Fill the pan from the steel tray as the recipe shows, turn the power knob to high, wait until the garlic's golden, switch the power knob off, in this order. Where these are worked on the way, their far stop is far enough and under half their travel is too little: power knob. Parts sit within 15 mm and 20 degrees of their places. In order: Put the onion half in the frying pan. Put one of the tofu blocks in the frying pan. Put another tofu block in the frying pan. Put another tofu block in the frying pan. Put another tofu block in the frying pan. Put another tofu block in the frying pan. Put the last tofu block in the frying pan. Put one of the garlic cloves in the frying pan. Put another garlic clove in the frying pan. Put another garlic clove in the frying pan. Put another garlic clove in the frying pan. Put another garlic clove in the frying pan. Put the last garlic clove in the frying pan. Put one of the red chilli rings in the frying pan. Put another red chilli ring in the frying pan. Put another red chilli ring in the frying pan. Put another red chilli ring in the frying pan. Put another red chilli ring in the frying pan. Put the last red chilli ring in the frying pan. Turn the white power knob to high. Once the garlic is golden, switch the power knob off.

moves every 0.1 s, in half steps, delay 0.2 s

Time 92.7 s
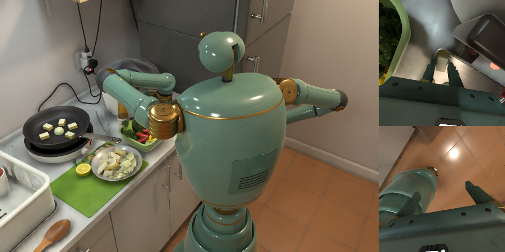C537 R599787568500600500592500540110e661696559 L472743586487599503528501596029e425663543

L500498498500500500497
hold
L500500500500500500497
hold
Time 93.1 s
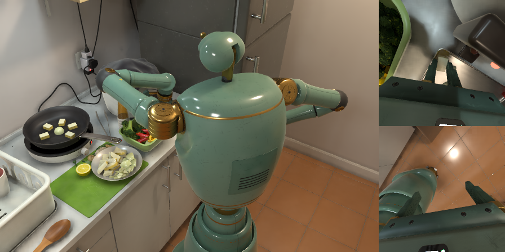C537 R599787567500600500592500540110e661696559 L472743586487599504528500596024e425663543

hold
hold
hold
L504480499
L507458497
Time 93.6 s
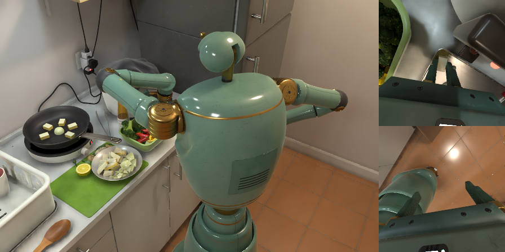C537 R599787567500600500592500540110e661696559 L472743586487599504528500596021e425663543

L501438492500508500500
L492426485500516500500
L476418474500522500500
L461416464498526500500e459464437
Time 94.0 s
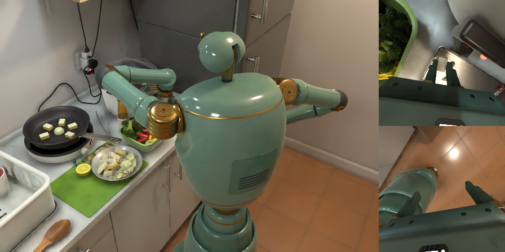C537 R599787568500600500592500540110e661696559 L472735585487599504530500595021e424658541

L450420456498528500500
L441428451500528500500
L433438445500528500500
L426450440498528500500
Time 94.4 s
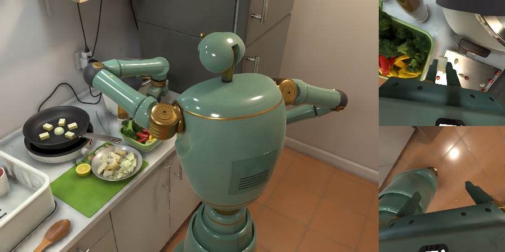C537 R598787567500600500592500540110e661696559 L465718578488599507547500588021e417650529

L420462439498526502500
L416470441498526502500
L414480440498528502500
L410488440498528500500
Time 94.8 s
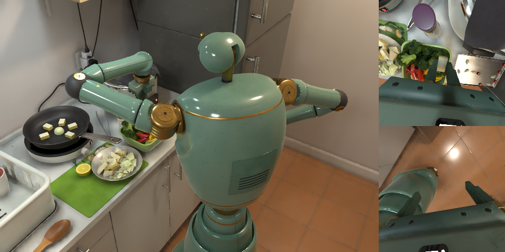C537 R599787567500600500592500540110e661696559 L449707566490599510564499576021e407650507

L410496442498526500500
L407502446498526502500
L407508447498526502500
L405512449500526502500
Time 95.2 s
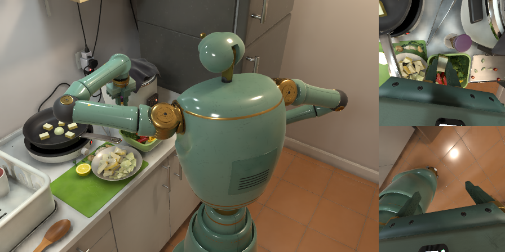C537 R598787567500600500592500540110e661696559 L430704554492599511579499562021e403658484

L402516451500526502500
L404520453500524502500
L403524457498524500500
L401526461498526500500
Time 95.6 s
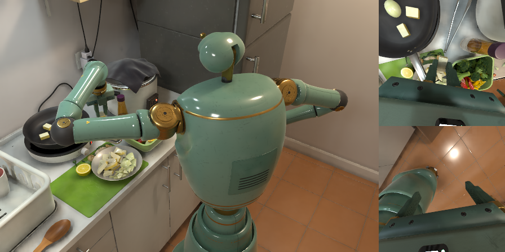C537 R599787567500600500592500540110e661696559 L410706544494599513589499545021e404667467

L400528465500526502500
L402528469500524502500
L403528473500522502500
L408530480500522502500
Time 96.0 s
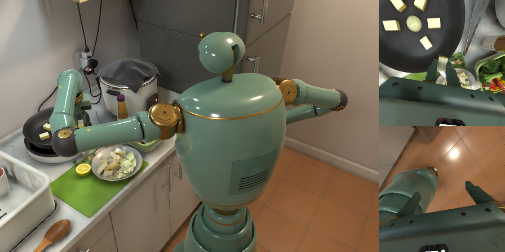C537 R598787567500600500592500540110e661696559 L390711536497599513596499527021e407671460

L419528488500518502500
L434524492500516502500
L456520497500512502500
L472518500499506504500
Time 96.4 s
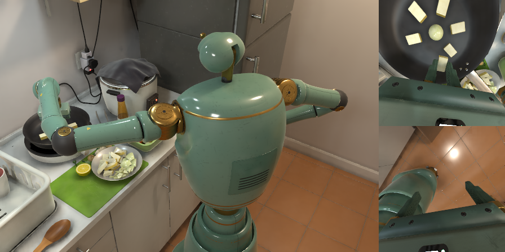C537 R598787567500600500592500540110e661696559 L370717533500599514599499512021e406670462

L486512500
hold
L500500500500502500500
hold
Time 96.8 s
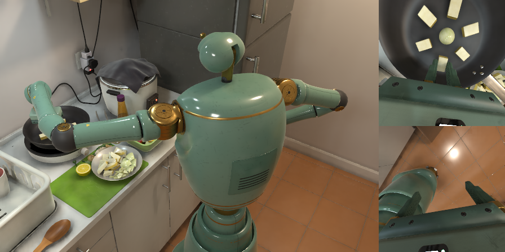C537 R598787567500600500592500540110e661696559 L364721533499599513600500506021e405670465

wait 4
L502498500
hold
hold
hold
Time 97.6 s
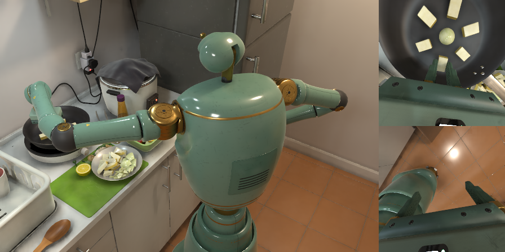C537 R598787567500600500592500540110e661696559 L364721533500599513600500505021e405670465

L501512496
L501526492
L501530496
L500528500
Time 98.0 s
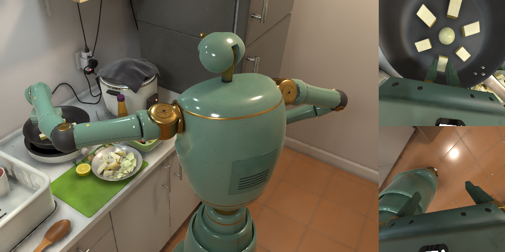C537 R599787567500600500592500540110e661696559 L364723532500599513600500505021e405670465

L500520502
L500512500
L500506500
L500502500502500500507
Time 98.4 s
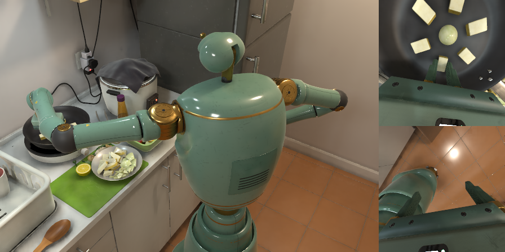C537 R598787567500600500592500540110e661696559 L364728532500599513600500505021e405671465

hold
hold
hold
hold
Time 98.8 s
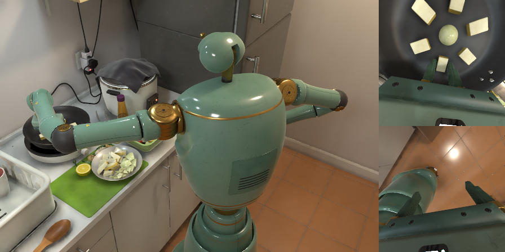C537 R598787567500600500592500540110e661696559 L364729532500599514600500505028e405671465

hold
L501476496
L505452495
L525440496498510500500
L546440501498520500500
L573450511498528500500
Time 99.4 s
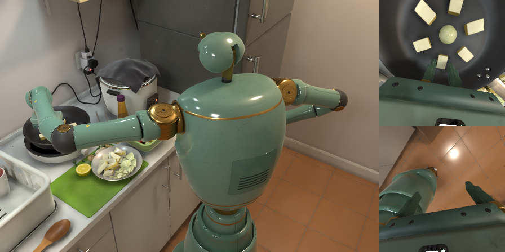C537 R598787567500600500592500540110e661696559 L364724532499599514600500505028e405670464

L592460518498534500508
L602470523496536499500
L603476526496536499500
L603484530496536497500
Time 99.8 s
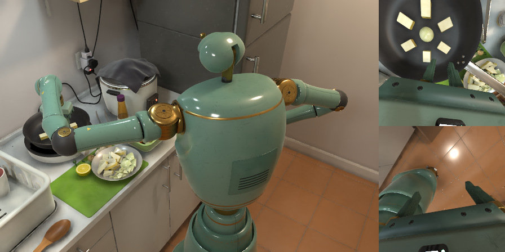C537 R599787567500600500592500540110e661696559 L378713533501599513599501486037e406670461

L604486532498536498500
L606488536498536498500
L605492538498536500500
L604496538496536499500
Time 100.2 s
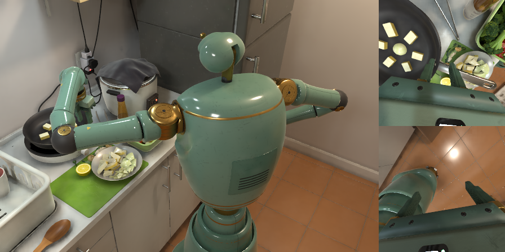C537 R598787567500600500592500540110e661696559 L400709539504599510592501461036e406669463

L603496540498536500500e487478561
L603498542498536500500e488474569
L603500544498536500500e490474579
L600504545498536500500e493478586
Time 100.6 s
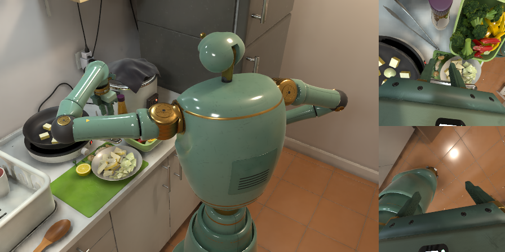C537 R598787568500600500592500540110e661696559 L422707547505600507579500439036e403666473

L598506547498536500500
L598506547498538500500
L598506547500536500500
L598510549500536500500
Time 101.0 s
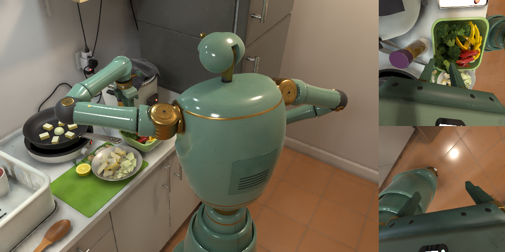C537 R598787567500600500592500540110e661696559 L443708556505600504560500420036e402661493

L595514551500536500500
L597516553500536500500
L595516555500536500500
L593518554500536500500
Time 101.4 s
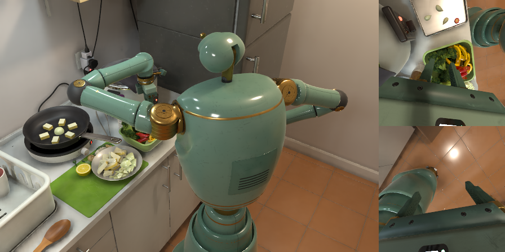C537 R599787567500600500592500540110e661696559 L463710566505600502537500407036e408658516

L593522556500536500500
L590524558502536500500
L588526558502536500500
L586528558502536500500
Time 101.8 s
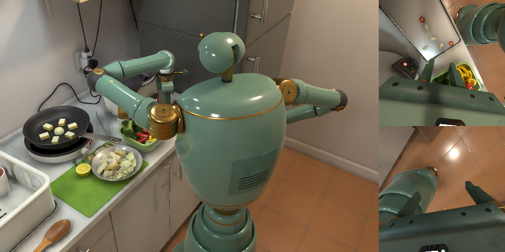C537 R599787567500600500592500540110e661696559 L483714578504600499511499401036e421659538

L586530560502536500500
L583534563502536500500
L582536563502536500500
L578540562504534501500
